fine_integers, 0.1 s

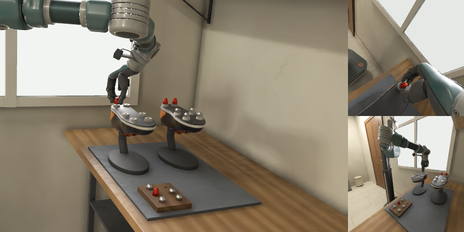R 496 -126 204, 0 0 -100, -7 100 0, 15, tips 15 32 124, 24 62 126, 6 60 125, -10 42 58, -22 41 53. Base. Camera -385 -1273 533, 69 68 -25, 72 -69 10
49553,-12597,20419,1140,-31365,66,1452,1466,3160,12413,2409,6243,12563,568,5981,12490,-1028,4226,5801,-2182,4105,5267,0,0,0

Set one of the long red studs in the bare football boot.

49464,-12503,20430,8311,-30305,109,2534,1466,2654,12414,2356,6733,12510,568,6813,12481,-1028,4226,5951,-2182,4105,5367,-2,-4,-2
